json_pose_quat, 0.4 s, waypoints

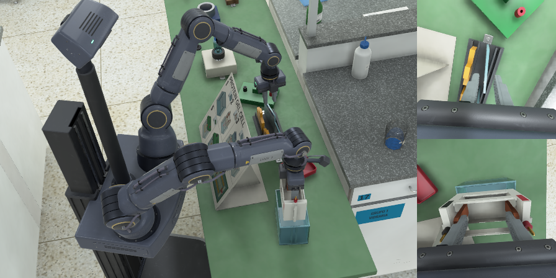R 561 -15 208, 0 0 -100, 20 -98 0, 67. L 431 461 130, 0 0 -100, 86 51 0, 25. Base. Camera 599 -989 1537, -19 64 -74, 98 20 -8
{"right": {"position": [0.561, -0.015, 0.208], "rotation": [0.001, 0.995, 0.101, -0.002], "gripper": 0.067}, "left": {"position": [0.431, 0.461, 0.130], "rotation": [0.000, -0.497, -0.868, -0.001], "gripper": 0.025}, "base": [0.000, 0.000, 0.000]}

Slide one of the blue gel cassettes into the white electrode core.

{"right": {"position": [0.561, -0.015, 0.193], "rotation": [-0.001, 0.995, 0.097, -0.002], "gripper": 0.069}, "left": {"position": [0.431, 0.459, 0.100]}}
